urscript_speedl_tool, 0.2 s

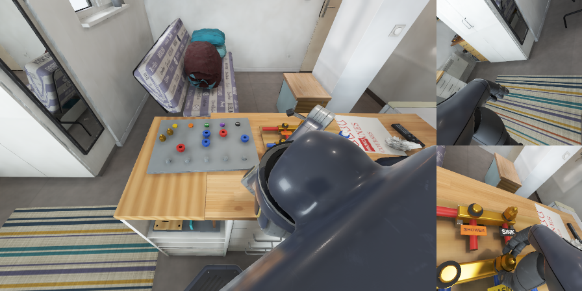R 401 564 549, 0 100 0, 58 0 81, 25, tips 15 27 125, 24 67 125, 6 66 125, -10 41 57, -22 41 52. L -509 484 -36, 0 100 0, 71 0 -71, 96, tips 15 12 123, 21 -106 124, 4 -106 125, -13 -107 122, -28 -104 102. Base. Head -45 48. Camera 1549, 0 74 67, 100 0 0

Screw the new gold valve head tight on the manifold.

speedl(in_tool([0.003, 0.002, 0.001, 0.00, -0.01, -0.51]), a=5) # right
rq_move(175) # right
set_thumb([-0.001, -0.017, 0.002]) # right
set_index([0.000, 0.018, 0.001]) # right
set_middle([0.000, 0.013, 0.001]) # right
set_ring([0.000, 0.000, 0.000]) # right
set_little([0.000, 0.000, 0.000]) # right
speedl(in_tool([0.000, 0.000, 0.000, 0.00, 0.00, 0.00]), a=5) # left
rq_move(0) # left
set_thumb([0.000, 0.000, 0.000]) # left
set_index([0.000, 0.000, 0.000]) # left
set_middle([0.000, 0.000, 0.000]) # left
set_ring([0.000, 0.000, 0.000]) # left
set_little([0.000, 0.000, 0.000]) # left
set_base([0.000, 0.000, 0.00])
set_head([0.00, 0.00])
